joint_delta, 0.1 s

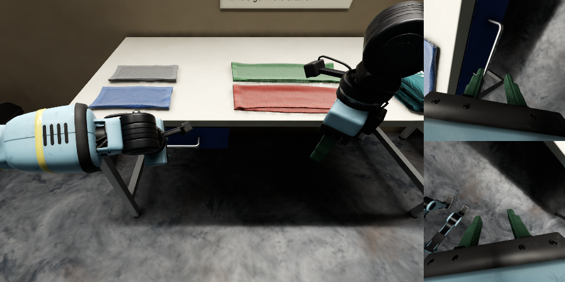R joints 134 49 -89 112 96 -93 12, 497 -226 920, 8 1 -100, 77 -64 6, 51. L joints 116 34 -98 103 46 -70 -3, 619 139 780, 58 0 -82, -81 -13 -57, 41. Torso joints 316. Base. Head 0 46. Camera 223 0 1217, 70 0 -72, 0 -100 0

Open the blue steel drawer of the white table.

L485476483474443521491497
